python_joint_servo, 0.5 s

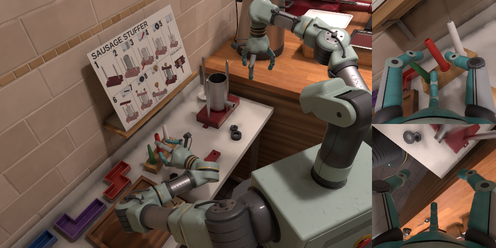R joints 112 19 -107 46 153 -120 113, 638 -222 265, 0 0 -100, 67 -74 0, 104, tips 0 -60 147, 52 30 147, -52 30 147. L joints 54 37 -87 122 26 -138 -124, 562 233 97, 91 40 -13, 40 -91 0, 50, tips 0 33 146, 29 -16 146, -28 -16 146. Torso joints 360. Base. Camera -218 365 921, 70 -22 -68, -38 -92 -10
right.servo_j([1.951, 0.338, -1.875, 0.796, 2.663, -2.100, 1.980])
right.gripper.move(0.104)
right.move_thumb(0.000, -0.060, 0.147)
right.move_index(0.052, 0.030, 0.147)
right.move_middle(-0.052, 0.030, 0.147)
left.servo_j([0.937, 0.643, -1.516, 2.121, 0.448, -2.404, -2.168])
left.gripper.move(0.050)
left.move_thumb(0.000, 0.033, 0.146)
left.move_index(0.029, -0.016, 0.146)
left.move_middle(-0.028, -0.016, 0.146)
torso.move(0.360)
base.move(0.000, 0.000, 0.000)

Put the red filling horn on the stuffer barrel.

right.servo_j([1.952, 0.339, -1.875, 0.799, 2.664, -2.099, 1.981])
right.gripper.move(0.105)
right.move_thumb(0.000, -0.060, 0.146)
right.move_index(0.053, 0.031, 0.147)
left.servo_j([1.010, 0.662, -1.566, 2.041, 0.433, -2.270, -2.188])
left.move_middle(-0.029, -0.016, 0.146)
